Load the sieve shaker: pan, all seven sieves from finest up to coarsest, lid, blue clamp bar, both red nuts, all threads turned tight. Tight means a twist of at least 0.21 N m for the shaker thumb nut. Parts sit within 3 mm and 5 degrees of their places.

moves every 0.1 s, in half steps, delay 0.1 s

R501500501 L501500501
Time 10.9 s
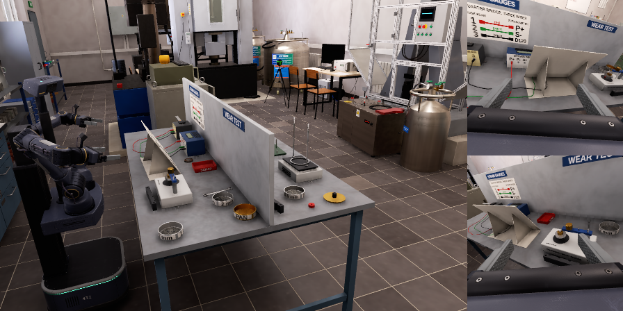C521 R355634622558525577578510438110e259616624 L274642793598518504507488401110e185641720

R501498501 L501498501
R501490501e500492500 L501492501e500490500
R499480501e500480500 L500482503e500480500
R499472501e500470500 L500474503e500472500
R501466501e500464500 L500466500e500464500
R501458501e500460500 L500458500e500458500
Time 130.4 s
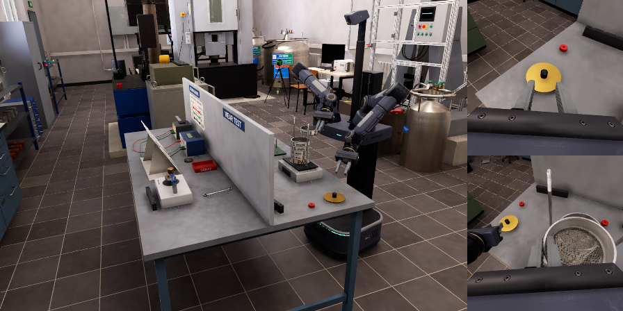C521 R610647713457559432416500554006e602576814 L631685655455557431416500555035e708591695

R431514476499494501500
R447516487500498500500
R470510495
hold
R499498504499500501500
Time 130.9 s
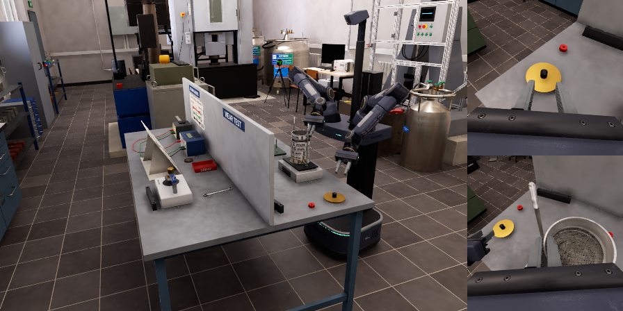C521 R599650708459559431414500551006e598580815 L631685655455557431416500555035e708591695

hold
hold
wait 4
R500498506
hold
hold
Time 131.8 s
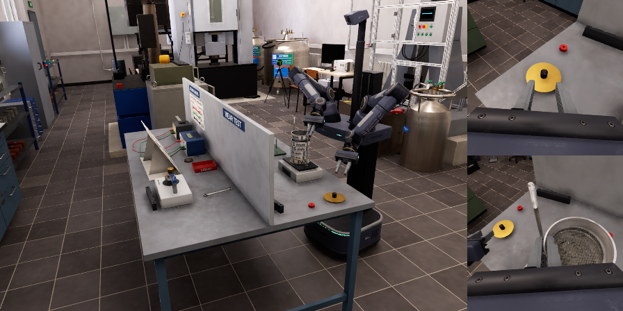C521 R599650709459559430414500551006e598580815 L631685655455557431416500555035e708591695

hold
R501506501
R503516503499500499500
R503518503
R500516503499500499512
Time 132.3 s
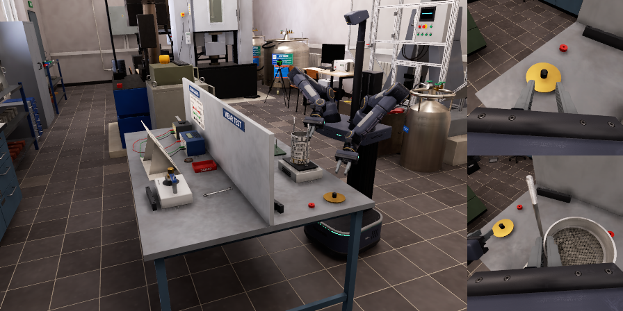C521 R599653709459559430414501551006e597582814 L631685655455557431416500555035e708591695

R500508503500500500500
hold
hold
hold
hold
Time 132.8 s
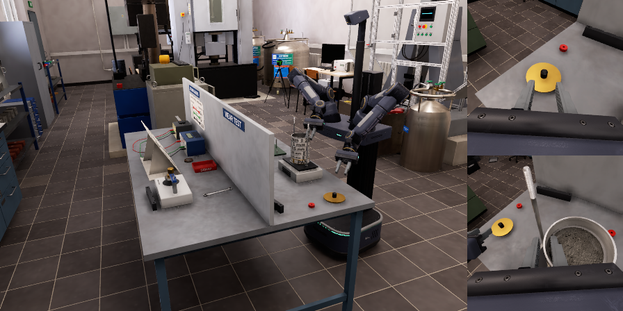C521 R599654709459559430414501551018e597583814 L631685655455557431416500555035e708591695

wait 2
R502474504
R501454511500502500517
R497456546500510497500
R491468583498522496500
R486482606497528495500
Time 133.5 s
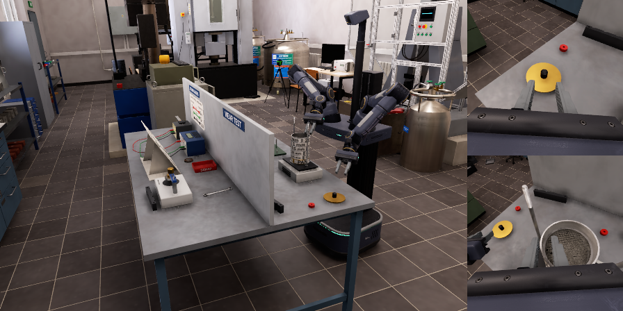C521 R598646718455559433418503558034e598575821 L631685655455557431416500555035e708591695

R486494611498530493500
R484504611500528494500
R481510614500528494500
R477514616501528496500
R475518615503526497500e495484554
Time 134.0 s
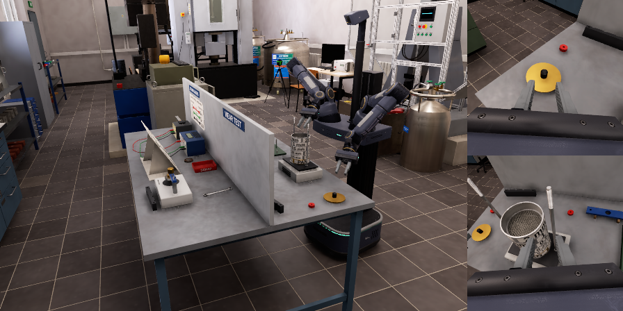C521 R593647747442561446436507576035e598566836 L631685655455557431416500555035e708591695

R470522612503522497500
R465526611503520500500
R461526607504516501500
R461528604504514501500
R459532603504514501500
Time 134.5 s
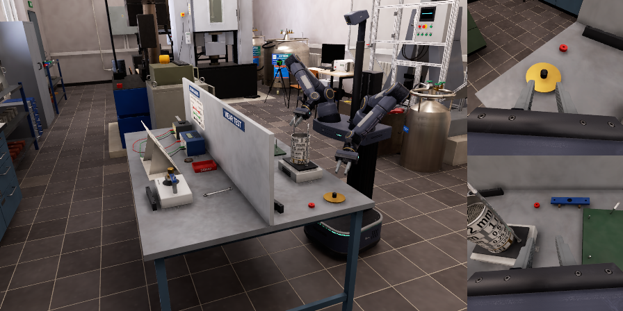C521 R584654776434563458449505586035e597563852 L631685655455557431416500555035e708591695

R456534600504512504500
R455534599504512504500
R455534599504512504500
R455534599503512503500
R455534599503512503500
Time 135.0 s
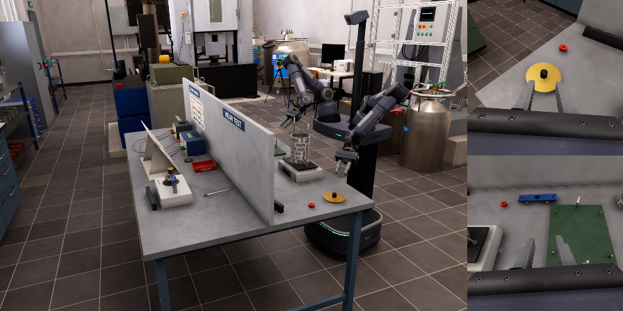C521 R571664802428562468459501591035e595565866 L631685655455557431416500555035e708591695

R454534596503514503500
R454534596501516501500
R454532596500516503500
R456532597500516503500
R455534599500518503500
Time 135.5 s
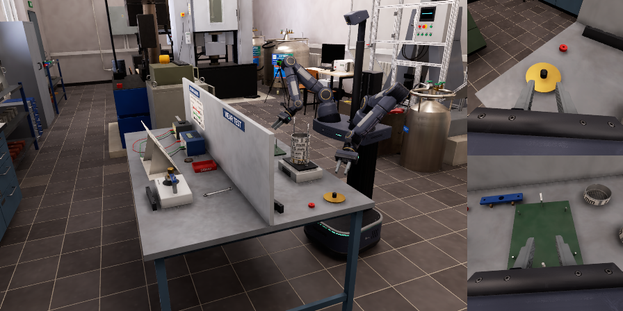C521 R558673828423561479472499596035e594570880 L631685655455557431416500555035e708591695

R456534597500518503500
R455534599500518503500
R456532597500518503500
R456534600499520501500
R457532596499520501500
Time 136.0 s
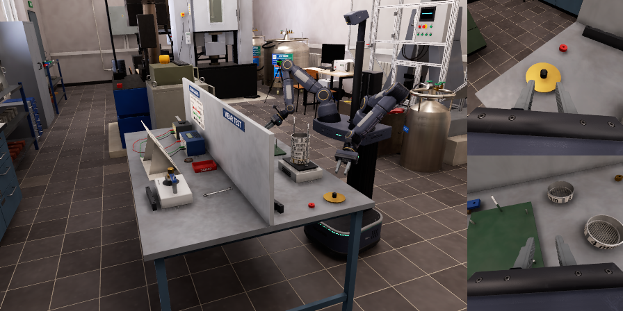C521 R546683855420559492489499599035e594577893 L631685655455557431416500555035e708591695

R457532596499520501500
R461530589499518501500
R469524574499514501500
R476518557499510501500
R490508529499506501500
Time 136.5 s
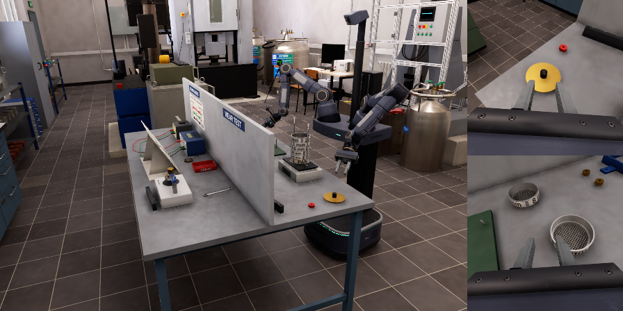C521 R536690876419558503504500600035e595584902 L631685655455557431416500555035e708591695

R498500509
hold
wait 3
R503500500
R503500497
hold
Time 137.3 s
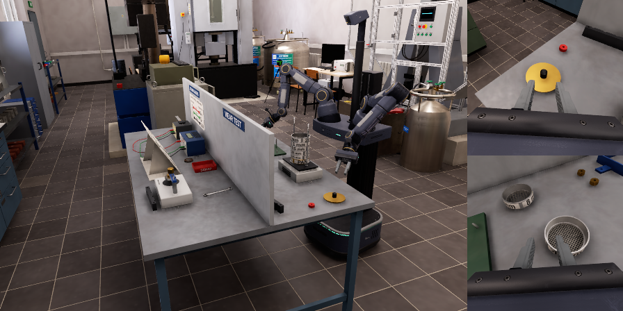C521 R535691877418558504505500600035e595584902 L631685655455557431416500555035e708591695

hold
hold
R480506504
R459516504
R446526503
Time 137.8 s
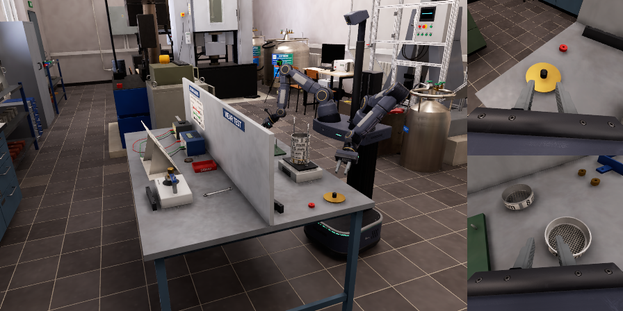C521 R531692877419558504505500600035e593586901 L631685655455557431416500555035e708591695

R445532505
R459540504
R473544503
R487542502
R499530501
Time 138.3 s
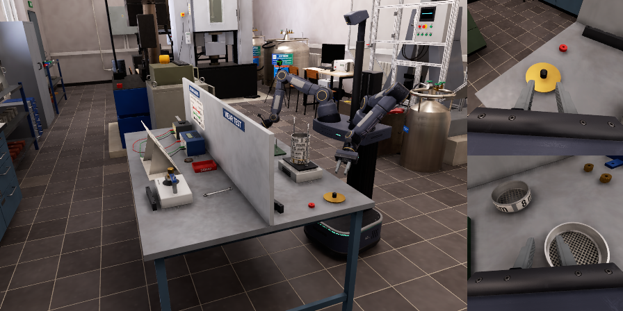C521 R521703878419558504505500600035e587598901 L631685655455557431416500555035e708591695

R501516501
hold
hold
R503498500500500500465
hold
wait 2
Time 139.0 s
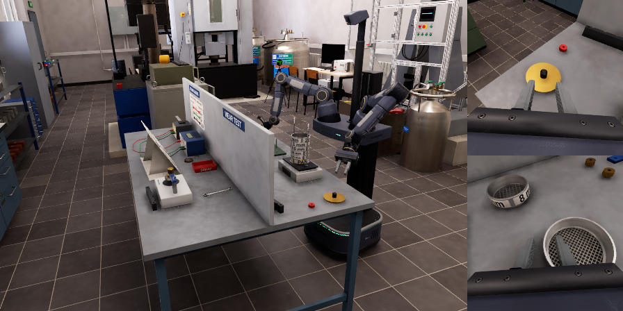C521 R521706878419558504505500600030e587600902 L631685655455557431416500555035e708591695

hold
hold
hold
hold
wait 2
R505472494
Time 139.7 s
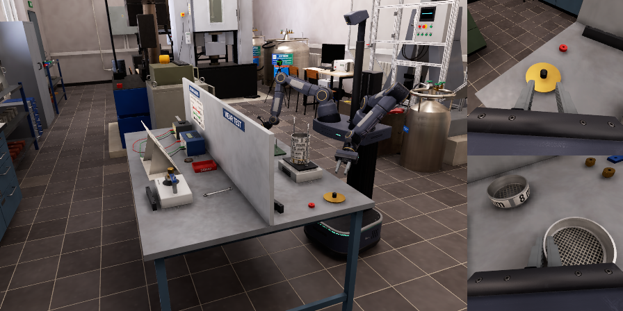C521 R521706878419558504505501600006e587600902 L631685655455557431416500555035e708591695

R513444485501498501500e510446482
R529430462501494501500
R545430438500492500500
R552438426500490500500
R558444417500488500500
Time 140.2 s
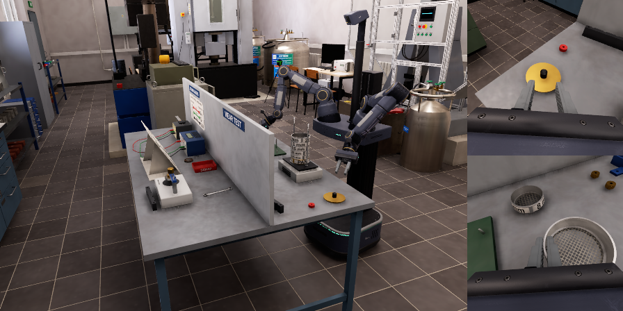C521 R529689865418558499499500600006e591584896 L631685655455557431416500555035e708591695

R559452416500488500500
R559456416500490500500
R562458416500490500500
R560460414500488500500
R562462413500486500500
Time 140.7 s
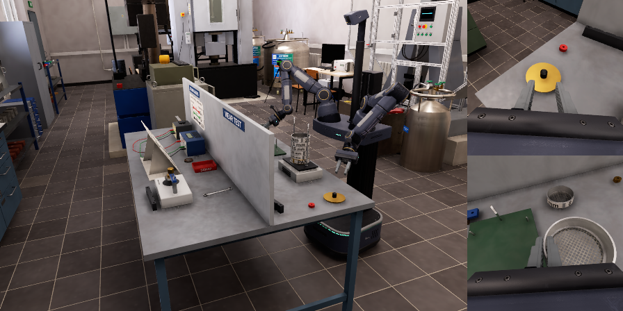C521 R546678842419558491489500599006e592575886 L631685655455557431416500555035e708591695

R562464413500486500500e497480446
R562464413500488500500
R561464410500486500500
R561464410500484500500
R559466410500484500500
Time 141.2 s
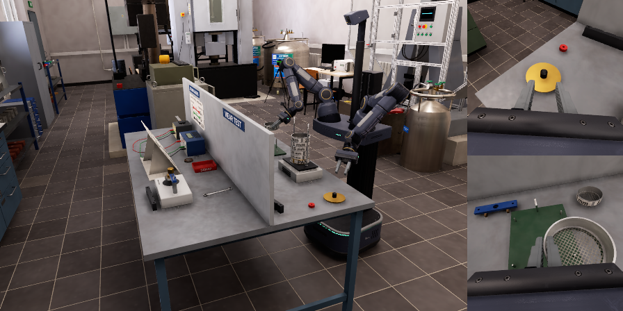C521 R563668818421558480476500597006e591570871 L631685655455557431416500555035e708591695

R559466410499484501500
R560466409499484501500
R559466407500482500500
R557468406500480500500
R557468409500480500500
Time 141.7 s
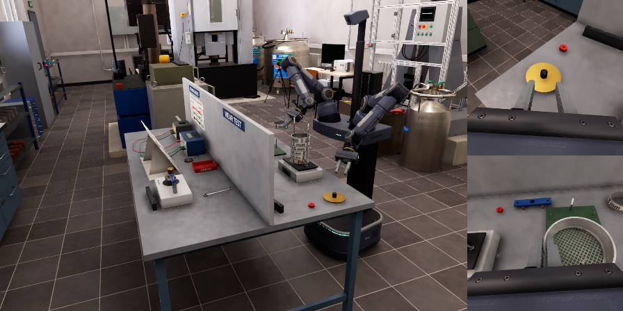C521 R578659792425558468461500592006e593567855 L631685655455557431416500555035e708591695

R556468408500480500500
R556468405500480500500
R557470406500478500500
R556468408499478501500
R554468406499478501500e509506454
